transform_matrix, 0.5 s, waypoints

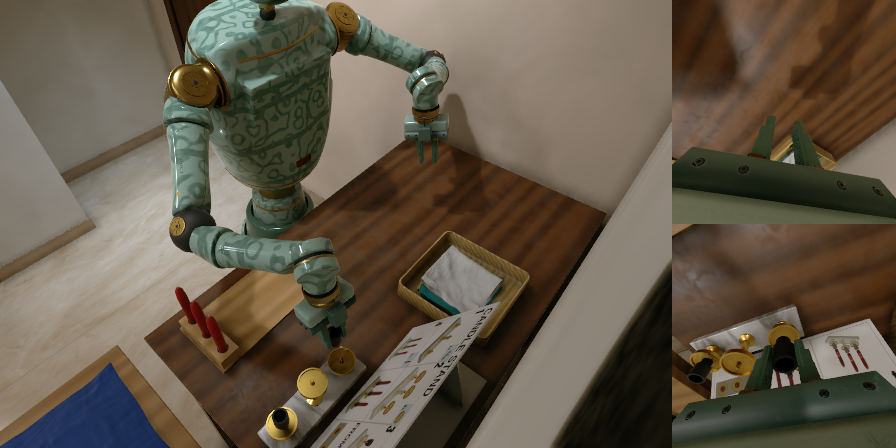R 591 -348 124, 20 -1 -98, 11 99 1, 29. L 438 206 179, 19 1 -98, 87 46 18, 24. Base. Camera 897 -651 897, -48 50 -72, 74 67 -2
right matrix: -0.974 0.107 0.201 0.591 0.106 0.994 -0.012 -0.348 -0.201 0.009 -0.980 0.124; gripper: 0.029
left matrix: -0.452 0.870 0.195 0.438 0.888 0.460 0.008 0.206 -0.083 0.177 -0.981 0.179; gripper: 0.024
base: 0.000 0.000 0.000

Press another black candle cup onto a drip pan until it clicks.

right matrix: -0.972 0.106 0.209 0.614 0.106 0.994 -0.012 -0.352 -0.209 0.011 -0.978 0.118; gripper: 0.000
left matrix: -0.452 0.871 0.195 0.438 0.888 0.460 0.007 0.206 -0.083 0.176 -0.981 0.179
